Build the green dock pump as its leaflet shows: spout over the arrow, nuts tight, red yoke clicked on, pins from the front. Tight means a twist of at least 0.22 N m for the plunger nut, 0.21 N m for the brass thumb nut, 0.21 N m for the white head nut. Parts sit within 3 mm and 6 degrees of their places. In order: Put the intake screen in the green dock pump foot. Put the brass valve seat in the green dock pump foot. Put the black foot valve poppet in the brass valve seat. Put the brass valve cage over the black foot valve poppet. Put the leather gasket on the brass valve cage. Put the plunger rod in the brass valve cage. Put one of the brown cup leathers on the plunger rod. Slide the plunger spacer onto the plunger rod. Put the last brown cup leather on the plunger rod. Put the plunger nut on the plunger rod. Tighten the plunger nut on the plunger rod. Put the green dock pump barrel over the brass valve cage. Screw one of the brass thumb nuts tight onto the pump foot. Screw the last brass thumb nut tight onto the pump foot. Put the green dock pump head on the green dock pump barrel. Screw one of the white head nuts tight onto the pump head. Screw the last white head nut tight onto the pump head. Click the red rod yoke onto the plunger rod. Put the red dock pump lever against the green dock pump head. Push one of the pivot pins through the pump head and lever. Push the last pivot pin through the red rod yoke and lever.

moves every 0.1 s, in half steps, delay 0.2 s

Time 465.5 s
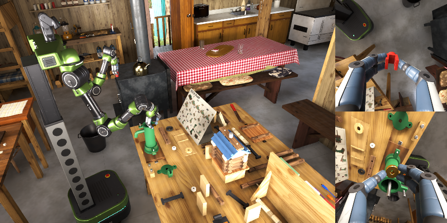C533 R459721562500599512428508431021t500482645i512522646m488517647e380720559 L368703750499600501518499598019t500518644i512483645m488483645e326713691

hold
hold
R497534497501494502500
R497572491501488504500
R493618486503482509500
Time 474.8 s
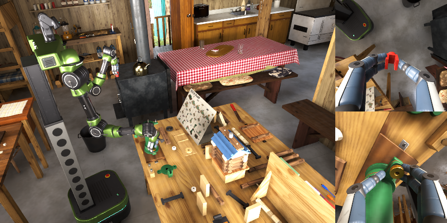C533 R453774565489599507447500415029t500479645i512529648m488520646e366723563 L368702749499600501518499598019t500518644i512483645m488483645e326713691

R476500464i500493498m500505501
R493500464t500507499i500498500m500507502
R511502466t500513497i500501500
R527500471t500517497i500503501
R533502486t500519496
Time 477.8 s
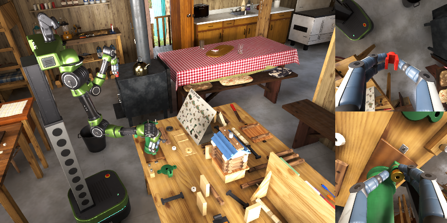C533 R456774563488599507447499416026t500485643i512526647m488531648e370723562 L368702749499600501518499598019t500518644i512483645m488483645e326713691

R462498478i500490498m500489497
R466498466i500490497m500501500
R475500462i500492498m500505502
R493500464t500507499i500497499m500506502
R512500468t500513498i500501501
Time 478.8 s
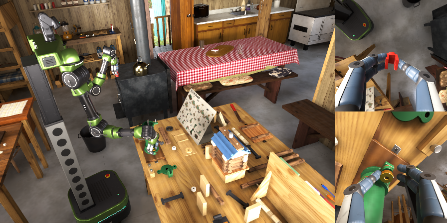C533 R455774558488599508446500416031t500472646i512522646m488519646e367723561 L368703750499600501518499598019t500518644i512483645m488483645e326713691

R511498536
R494498534t500501500
R476500532t500492502m500491498
R462500529t500489503m500486497
R457500516m500483496
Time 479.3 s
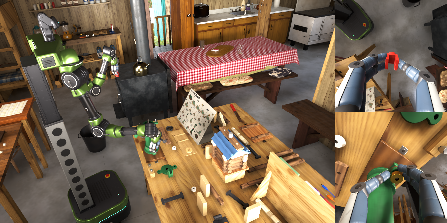C533 R457774562488599507447499415021t500488642i512522646m488531648e371722561 L368702749499600501518499598019t500518644i512483645m488483645e326713691

R458500496i500493499m500484496
R464498477i500489498m500489497
R468498465i500489498m500501501
R475500462i500491498m500505502
R491500465i500496499m500506502
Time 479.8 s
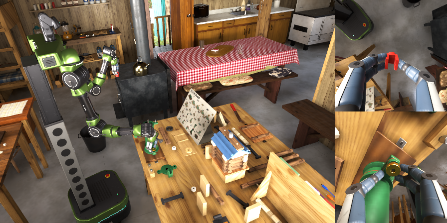C533 R452774563489599507446500416028t500474646i512524647m488513644e364724563 L368703749499600501517499598019t500518644i512483645m488483645e326713691

R511500466t500513498i500502500
R527500471t500517497
R535502485t500519496
R536502506t500519495
R532500522t500519495i500501500
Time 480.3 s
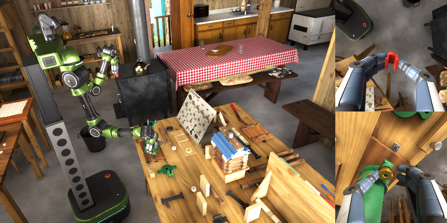C533 R453774558489599508446501416034t500468647i512521646m488519646e366723562 L368703750499600501517499598019t500518644i512483645m488483645e326713692

R525500533t500514495
R511498536t500508497
R494498534t500501500
R476500532t500492503m500490498
R462500529t500490503m500485497
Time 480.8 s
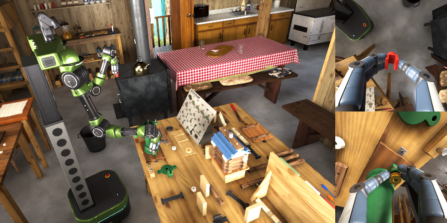C533 R458774561488599507446499416020t500489641i512522646m488530648e371722561 L368702749499600501518499598019t500518644i512483645m488483645e326713691

R462500525i500498500m500483496
R471500519i500493499m500484496
Rt500498501i500488499m500489497
Ri500486497m500501500
R493500505i500484497m500505502
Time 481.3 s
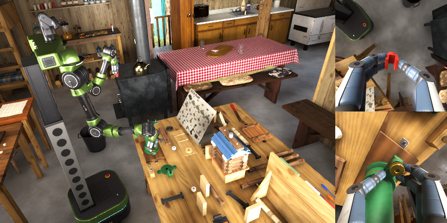C533 R453774565488599507446499416026t500480644i512532648m488515645e365723563 L368702749499600501518499598019t500518644i512483645m488483645e326713691

Rt500497501i500482496m500506502
Rt500496501i500480495
R491500499i500479494
R483500489i500478493m500501500
R476500477501498502500t500497502i500478493
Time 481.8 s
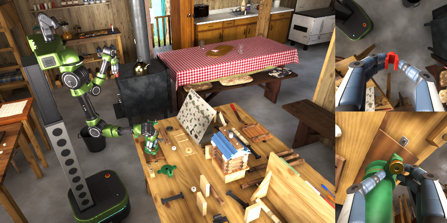C533 R452774565489599507446500416029t500479644i512530648m488519646e365723563 L368702749499600501518499598019t500518644i512483645m488483645e326713691

R473500467i500479493
R480500465i500483494
R498502467t500504500
R519504470t500505499i500494498
R534504472t500505499i500499500
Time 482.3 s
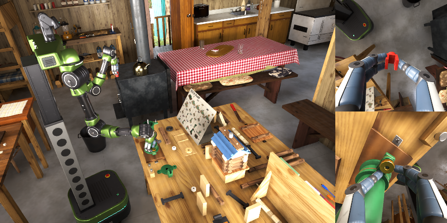C533 R449773561488599508447501415025t500473647i512511643m488520646e363724563 L368703750499600501517499598019t500518644i512483645m488483645e326713692

R544504481t500506498i500503501
R547504500t500509498i500504502
R539504518t500511497i500506502
R527500533t500509498i500509503
R513498536t500503499i500508502
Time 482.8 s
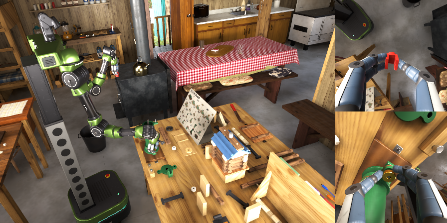C533 R455774559487599508447500415023t500476646i512512643m488520646e369723561 L368703750499600501518499598019t500518644i512483645m488483645e326713692

R494496536t500498501i500506502
R478498534m500489498
R464500530t500497501m500484497
R455502521m500481496
R445502506t500499500m500478495
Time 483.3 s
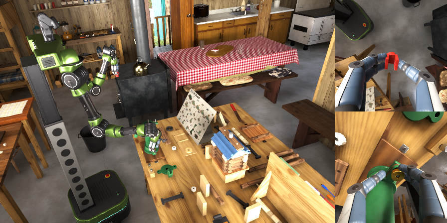C533 R457774563489599506447499415032t500479645i512525647m488533649e370723562 L368702749499600501518499598019t500518644i512483645m488483645e326713691

R440502493i500497499m500476494
R437500485m500477494
R444500482m500481494
R483498472m500499500 Lt500475488
R513504467m500510503
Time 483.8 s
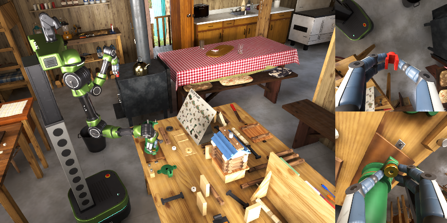C533 R451774562489599507447500415028t500472647i512522646m488511644e364724563 L368703749499600501517499598019t500518644i512483645m488483645e326713692

R540504470t500500499i500501501m500514504
R549502482
R547504500t500504499m500506501
R536502521t500508499
R526498535t500507499
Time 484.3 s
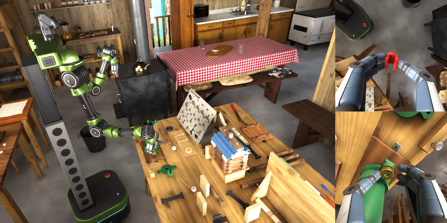C533 R454774559488599508447500415034t500471646i512523647m488520646e367723562 L368703750499600501517499598019t500518644i512483645m488482645e326713692

R512496538t500502500m500501500
R494496536t500499501
R478498534m500492499
R464498528t500499500m500487498
R456500519i500496499m500485498
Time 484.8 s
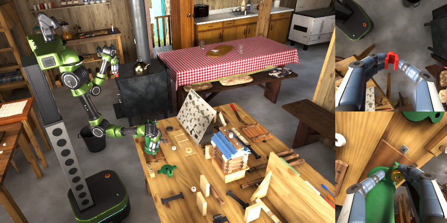C533 R457774563488599507447499415035t500477646i512525647m488533648e371722562 L368702749499600501518499598019t500518644i512483645m488482645e326713691

R455500500i500490498m500486497
R460498479i500486497
R459500470t500504499i500494498m500499499
R467500468t500503500i500494499m500504501
R492500467i500498500m500505501
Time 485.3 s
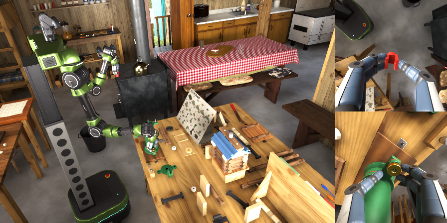C533 R451774563488599508446500416029t500474645i512524646m488518645e363724563 L369703749499600501518499598019t500518644i512483645m488482645e326713691

R516502468i500499500m500504501
R537502473t500501500
R547504483
R545504500t500507498
R537502518
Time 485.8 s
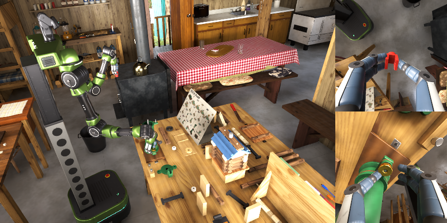C533 R451773559488599508447500415035t500470647i512523646m488522646e365723562 L367703750500600501517499598019t500518644i512483645m488482645e326713692

R525498533t500507498
R512496538t500501500
R494496536t500499501
R478498534t500498501m500493499
R464500528m500488498
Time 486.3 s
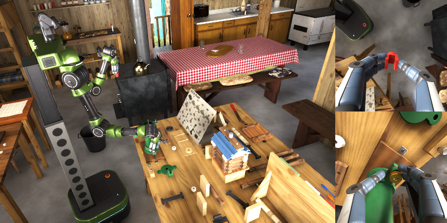C533 R458774562487599507447499415032t500478645i512523646m488531648e371722561 L368702749499600502518499598019t500518644i512483645m488482645e326713691

R454500519t500499500i500497500m500485497
R451500501i500492499m500485497
R459500481i500487499m500490498
R466500466i500487498m500500501
R480500463i500490498m500504501
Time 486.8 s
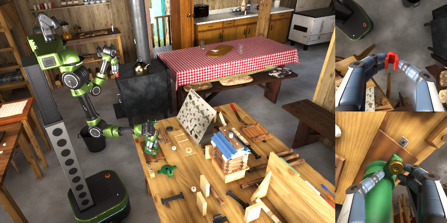C533 R452774565488599507447500415031t500476645i512530648m488519646e365723563 L368702749499600501518499598019t500518644i512483645m488482645e326713691

R499502462i500497499m500505501
R520502467i500502500
R534502472i500504501
R545502483
R551502498t500505499
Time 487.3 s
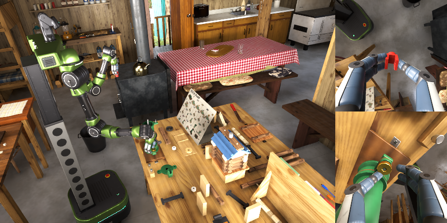C533 R449773560487599508447500415031t500473646i512520646m488522647e364723563 L368703750500600501517499598019t500518644i512483645m488482645e326713692

R544504516t500508499
R531502531t500507499
R514498537t500502500
R494496536t500499500
R476496532m500492499
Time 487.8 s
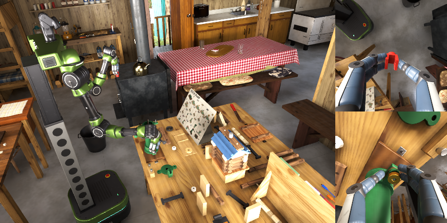C533 R458774561487599507447499415030t500478645i512523647m488528647e371722561 L369702749499600502518499598019t500518644i512483645m488482645e326713691

R462498529m500487498
R454500519t500499500m500484497
R451500501i500492498m500484496
R464500488i500488498m500487497
R490500480i500487497m500499499
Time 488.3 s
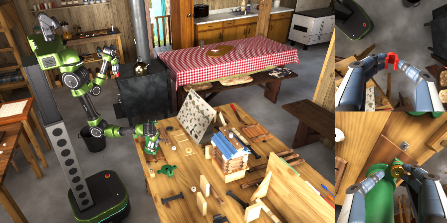C533 R454774565488599507447499415035t500476645i512533648m488524647e367723563 L369702749499600502518499598019t500518644i512483645m488482645e326713691

R512500481500492500500i500490498m500504501
R519500487500474500500m500506501
R514500493500454500500m500504501
R507500497500442500500
R503500501500444500500
